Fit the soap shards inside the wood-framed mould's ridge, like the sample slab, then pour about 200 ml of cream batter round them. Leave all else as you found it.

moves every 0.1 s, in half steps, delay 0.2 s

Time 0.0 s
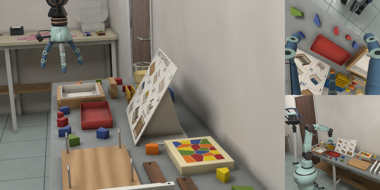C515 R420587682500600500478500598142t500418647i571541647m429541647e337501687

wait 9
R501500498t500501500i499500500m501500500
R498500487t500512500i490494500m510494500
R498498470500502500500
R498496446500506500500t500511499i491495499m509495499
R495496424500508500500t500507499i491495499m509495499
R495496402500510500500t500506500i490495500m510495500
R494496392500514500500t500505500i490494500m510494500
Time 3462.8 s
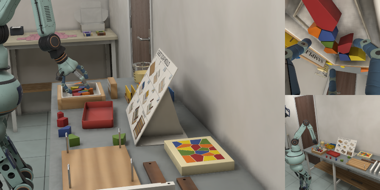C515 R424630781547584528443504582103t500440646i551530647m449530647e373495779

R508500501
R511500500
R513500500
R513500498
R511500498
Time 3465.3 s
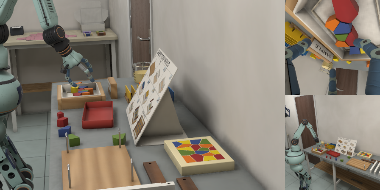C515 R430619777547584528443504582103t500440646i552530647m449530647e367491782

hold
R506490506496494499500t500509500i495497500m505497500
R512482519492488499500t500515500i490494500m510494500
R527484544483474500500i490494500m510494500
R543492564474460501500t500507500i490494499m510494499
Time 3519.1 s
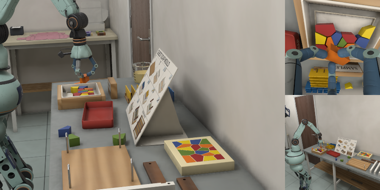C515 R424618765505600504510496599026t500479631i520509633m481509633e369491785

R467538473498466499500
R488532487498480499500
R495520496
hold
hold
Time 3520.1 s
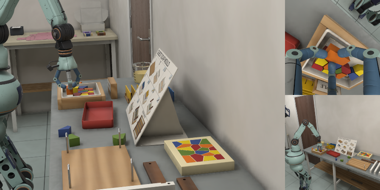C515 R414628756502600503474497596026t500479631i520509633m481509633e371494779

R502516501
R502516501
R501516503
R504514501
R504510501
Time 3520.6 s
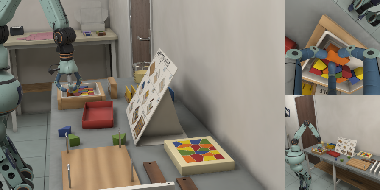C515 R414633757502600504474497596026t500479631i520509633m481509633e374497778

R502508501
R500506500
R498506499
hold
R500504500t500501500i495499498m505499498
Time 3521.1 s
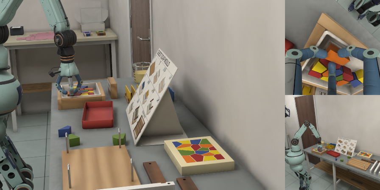C515 R414635757502600504474497596026t500479631i520509633m481509633e376498777

Rt500501500i498500499m502499499
Rt500499500i501501500m499501500
Rt500497500i502501500m498501500
hold
Ri502501500m498502500
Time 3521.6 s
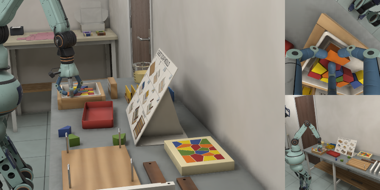C515 R414635757502600504474497596028t500479631i520510633m480510633e376498777

R500498500i501501500
R500494500
R500488500t500499501i500501500
R500478500
R500470500
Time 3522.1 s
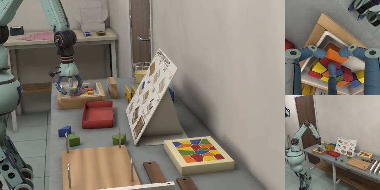C515 R414634757502600504474497596032t500477632i522511633m479511633e376498777

R500466500
R500468500
R500482500
R500494500
hold
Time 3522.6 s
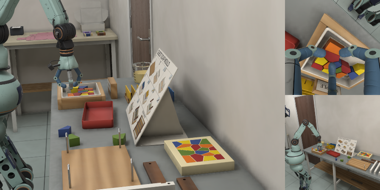C515 R414626757502600503474497597033t500476632i522512633m479511633e371493780

hold
R500496513t500499500i501501500m499501500
R501494532500504500500
R499494561500508500500
R497498590499510502500t500499500
R499500610499514502500
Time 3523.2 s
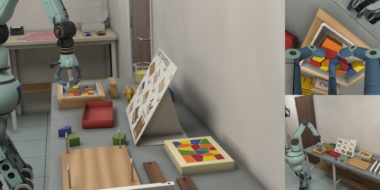C515 R414625764502600503477497597035t500475632i522512633m478512633e370492784

R499500621499520502500
R498500623499522502500
R498500625499522502500
R498500625499522502500
R498500625499524502500
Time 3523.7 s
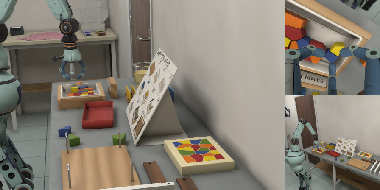C515 R414625793501600501492499600035t500474632i523513633m478512633e369489797

R498504612500520500500
R498512599502516501500
R499522580502512501500
R499530561502508501500
R500534536502506501500
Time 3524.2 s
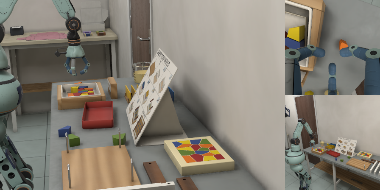C515 R413628825500600500512500599035t500474632i523513633m478512633e370491814

R501532515
R500520506500502500500
hold
R500500500
hold
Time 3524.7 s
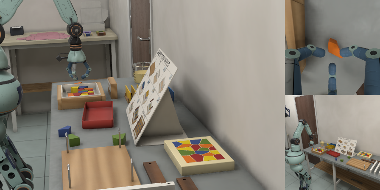C515 R413634830500600500515500599035t500474632i523513633m478512633e375495818

R500502500
R498508499
R496514499
R496518499
R498520499502500501500
R500518500
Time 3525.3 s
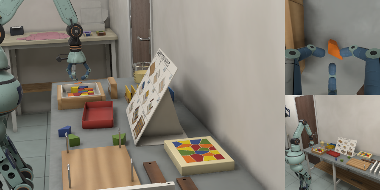C515 R412636830500600500515500599035t500474632i523513633m478512633e376496818

R502516501
R500512500
R500508500
R500504500
hold
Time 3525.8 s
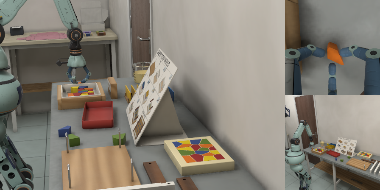C515 R412641830500600501515499599035t500474632i523513633m478512633e380499819

hold
Rt500505500i495498499m505498499
hold
Rt500505500i495498500m505498500
Rt500503500i496498500m504498500
Rt500498500i500499500m501500500
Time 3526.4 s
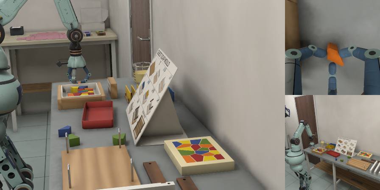C515 R412641830500600501515499599029t500478632i520511632m481511633e380499819

Rt500500499i497498498m503498498
Rt500502498i495497496m505497496
hold
Rt500504498i494497497m506497497
hold
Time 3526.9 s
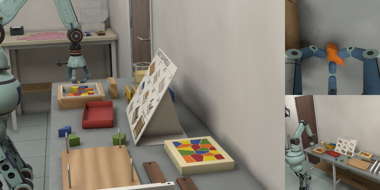C515 R412641830500600501515499599026t500478632i518510632m482510633e380499819

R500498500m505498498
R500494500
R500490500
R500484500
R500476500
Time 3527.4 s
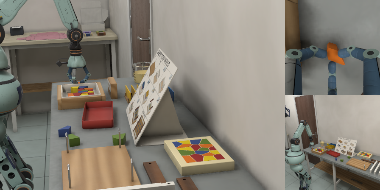C515 R412640830500600501515499599025t500479632i519510633m483509632e379499819

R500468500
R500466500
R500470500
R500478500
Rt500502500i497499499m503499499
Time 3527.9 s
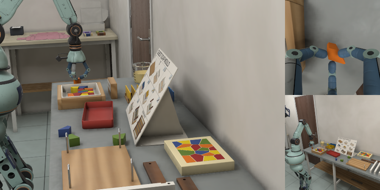C515 R412633830500600501515499599020t500481631i516509631m485508631e373494817

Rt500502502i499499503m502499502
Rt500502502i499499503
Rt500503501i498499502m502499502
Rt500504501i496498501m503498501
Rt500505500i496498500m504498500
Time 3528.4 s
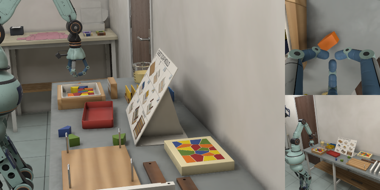C515 R412631830500600501515499599013t500484632i512507632m489507632e372493816

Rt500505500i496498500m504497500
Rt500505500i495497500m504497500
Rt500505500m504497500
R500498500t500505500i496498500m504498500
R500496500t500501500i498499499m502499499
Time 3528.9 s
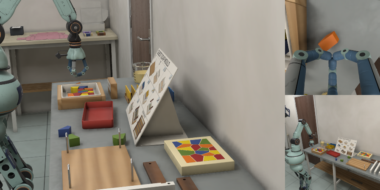C515 R412631830500600501515499599001t500491633i507504633m493504633e372493816

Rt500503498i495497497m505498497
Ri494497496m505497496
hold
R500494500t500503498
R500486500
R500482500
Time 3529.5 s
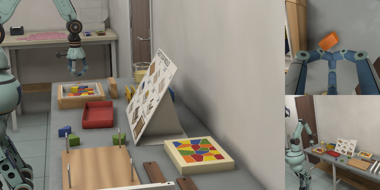C515 R412630830500600501515499599000t500492633i506503634m493503634e371493816

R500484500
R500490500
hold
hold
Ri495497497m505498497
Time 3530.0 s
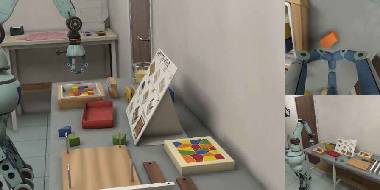C515 R412627830500600501515499599000t500492633i506503634m493503634e369491816

Rt500496504i502501503m499502503
Rt500480513i522513515m479513515
Rt500452517i541524517m457525517
Rt500441511i555532510m443533509
Rt500454504i546527500m457525501
Rt500471497i529517495m474515496
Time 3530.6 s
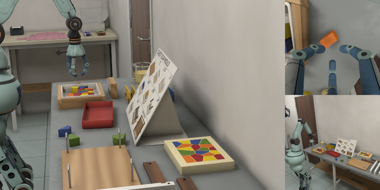C515 R412627830500600501515499599081t500450651i541524652m458524652e369491816

Rt500484496i514508495m487508496
hold
Rt500500498i498499499m501499498
R500498500t500516499i490494500m509495499
Rt500515500i489494500m510494500
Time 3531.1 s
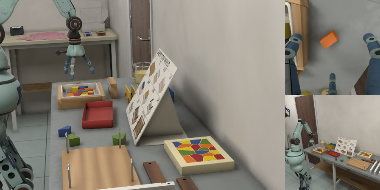C515 R412627830500600501515499599142t500419647i570541647m430541647e369491816

R500496500t500511500i490494500m510494500
R501496498501500503500t500504500i491495500m510494500
R501496498t500503500i490494500m510494500
R501496498501500503500t500504500i490494500m510494500
R499496496t500505500i490494500m510494500
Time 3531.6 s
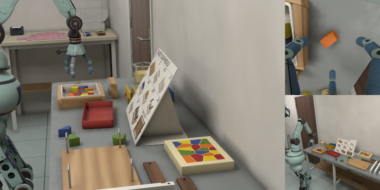C515 R412626830498600501515499599109t500436647i554531647m447531647e369491815

R499498496504500501500t500507500i490494500m510494500
R499498496503500503500t500508500i490494500m510494500
R502498494503500503500t500509500i490494500m510494500
R500498494503500503500t500509500i490494500m510494500
R500500494503498503500t500508500i489494500m511494500
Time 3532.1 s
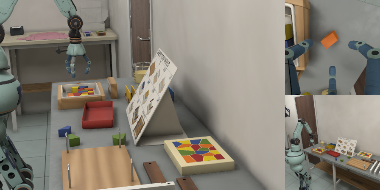C515 R412625829496600503515497599083t500445647i541523647m460523647e369490814

R500500494503498503500t500511500i490494500m510495500
R500500494502500505500t500512500i495497500m505497500
R500500494502500505500t500512500i496498500m504498500
R500500494503500503500t500502499i498499499m502499499
R500500494503500503500t500504499i493496498m507496498
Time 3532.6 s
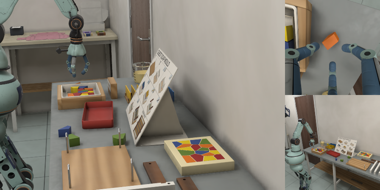C515 R412625827492599506514495599052t500462647i528516647m472516647e370491812

R500502494503500503500i498499499m502499499
R500504494503500503500t500507499i495497499m505497499
R501502496503500503500t500507498i495497498m505497498
R501502496t500499501i502501501m498501501
R499502496501500503500t500500501i504503501m495503501
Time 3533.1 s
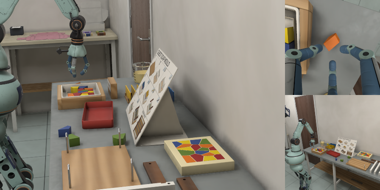C515 R412625826489599509514492599038t500469645i522513645m478513645e372492811

R499504497502500505500
R501504498i503502501
R501504496501500503500t500501500
R501504496501498503500
R501506498503498503500
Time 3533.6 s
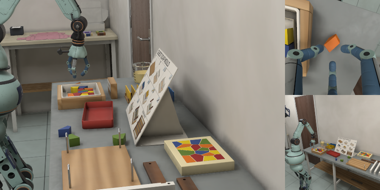C515 R412626825486598511514491599045t500469646i526515647m473515646e373493810

R500506500
R500506500502500501500
R498504499502500501500
R498504499501500503500
hold
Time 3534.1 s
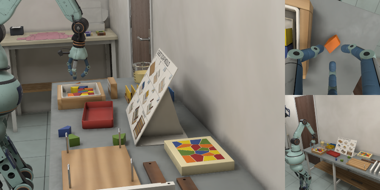C515 R412628825485598513514489598045t500469646i526516647m473516646e375494810

hold
hold
R499514502
R497526503500502500500
R497528503
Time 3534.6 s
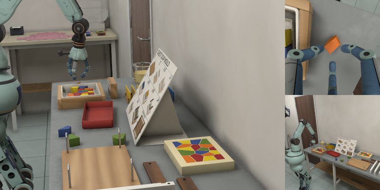C515 R412629825484598513514489598045t500469646i526516647m473516646e376495810

R497526503
R495524502
R497520503
R497516503
R497514503
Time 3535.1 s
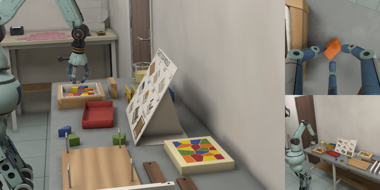C515 R411635825484598513515489598045t500469646i526516647m473516646e380498811

R497510501
R498506499
hold
hold
Rt500505500i495497500m504497500
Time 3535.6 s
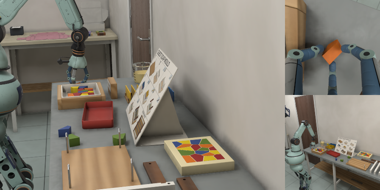C515 R410638826484598513515489598045t500469646i526516647m473516646e382500811

Rt500502500i498499499m501499500
Rt500504499i494496498m505497499
Rt500505500i496497500m504498500
Rt500504501i497498501
Rt500503501i498499501m503499501
Rt500501500i499500500m500499500
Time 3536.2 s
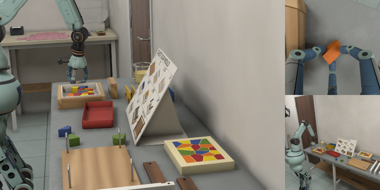C515 R410638826484598513515489598035t500474646i521512646m477513646e382500811

Rt500504498i496498498m504497498
Rt500507497i492495496m508494496
hold
Rt500507498i494496498m508493497
hold
